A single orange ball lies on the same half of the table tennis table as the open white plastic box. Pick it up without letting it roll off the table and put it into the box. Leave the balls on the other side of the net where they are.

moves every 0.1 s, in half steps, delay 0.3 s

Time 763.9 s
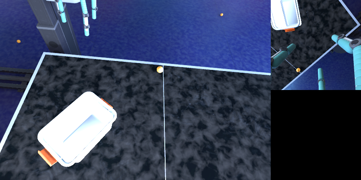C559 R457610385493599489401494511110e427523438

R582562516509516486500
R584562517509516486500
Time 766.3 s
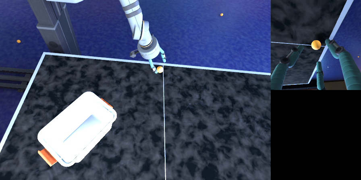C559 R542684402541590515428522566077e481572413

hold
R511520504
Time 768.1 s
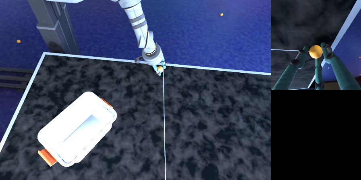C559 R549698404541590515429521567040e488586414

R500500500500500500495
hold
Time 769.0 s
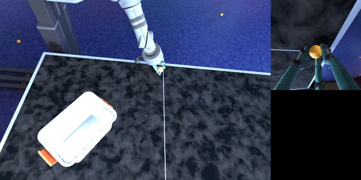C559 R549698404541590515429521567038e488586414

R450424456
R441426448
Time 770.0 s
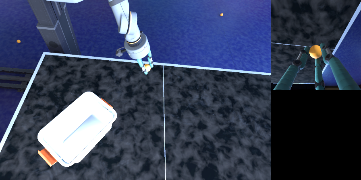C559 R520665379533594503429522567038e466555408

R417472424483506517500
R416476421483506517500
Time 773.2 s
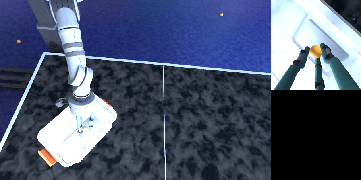C559 R452692306492593463430521569038e444595383

hold
R498502499501500498500
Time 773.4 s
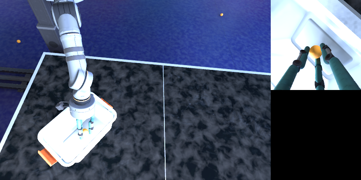C559 R452695305492593463430521569038e444601383

hold
hold
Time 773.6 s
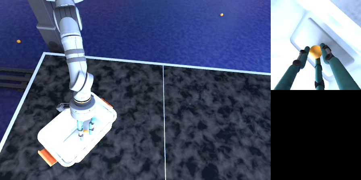C559 R452697305492592463430521568038e444604384

R501500498500500500514
hold
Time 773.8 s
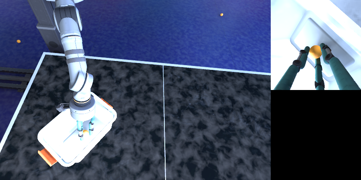C559 R452697304492593463430521568038e444604384

R500500500
hold
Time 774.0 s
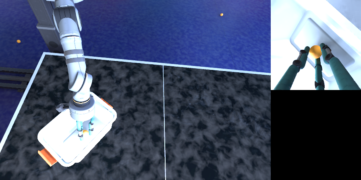C559 R452697304492593463430522568038e444604384

R499498502
R500488504
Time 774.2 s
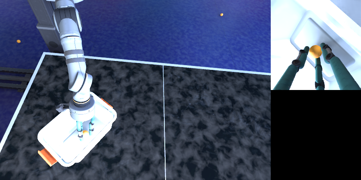C559 R452697304492593463430522569044e444605384

R503472510
R506450519
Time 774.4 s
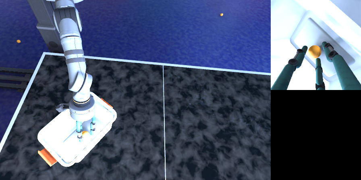C559 R452697304492593463430522569052e444605384

R507430528
R507414537
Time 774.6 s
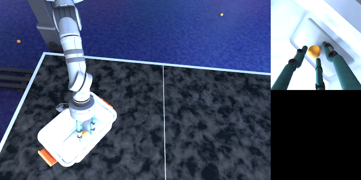C559 R452696305492593463430522569052e444602383

R506408541
R506404541e493400529
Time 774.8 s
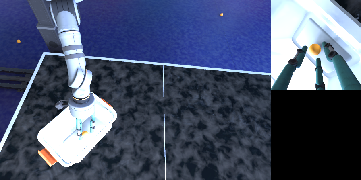C559 R452691306492593463430522568052e444594383

R507406539
R504416536
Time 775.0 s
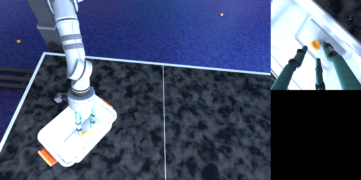C559 R453682310493592462430522568052e445581384

R506430530502500501525
R507450522
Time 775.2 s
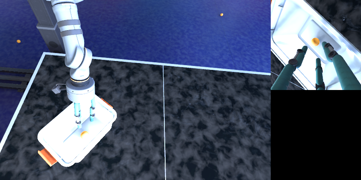C559 R454672314493592462430523568052e444570388

R504466512
R500484506
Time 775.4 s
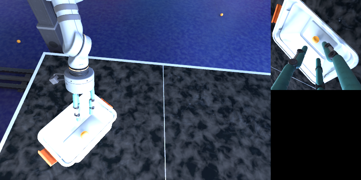C559 R455660319493592462430523568052e444558393

hold
hold
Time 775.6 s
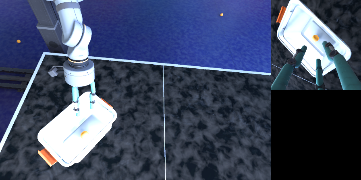C559 R455656321493592462430522568060e444556394

hold
hold
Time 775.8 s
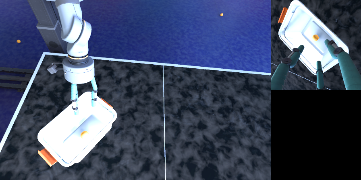C559 R455654321493592463430522568076e443554395

hold
hold
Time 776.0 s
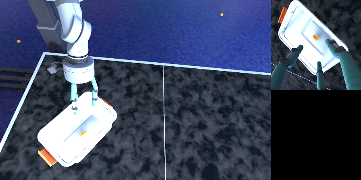C559 R455654321493593463430522568077e443554395

hold
hold
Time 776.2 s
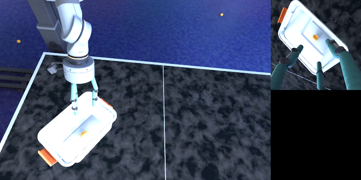C559 R455654321492593463430522568077e443555395

hold
hold
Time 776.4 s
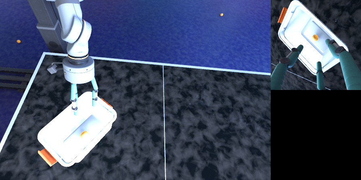C559 R455654321492593463430522568077e443555395

hold
hold
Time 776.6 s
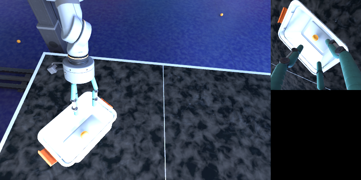C559 R455654321492593463430522568077e443555395

done
